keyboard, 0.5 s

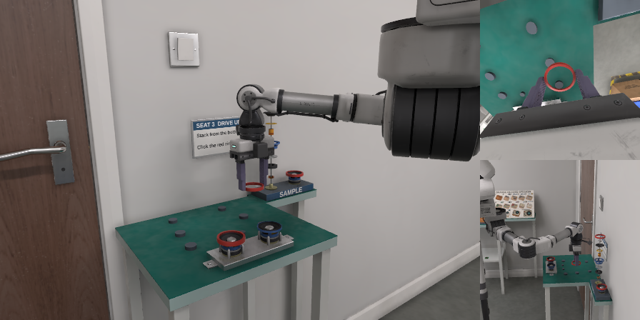R 29 260 870, 0 100 1, 83 -1 56, 58. Base. Camera 354, 0 22 98, 100 2 0

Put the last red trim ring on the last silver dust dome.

> d18 f14 s96 x3
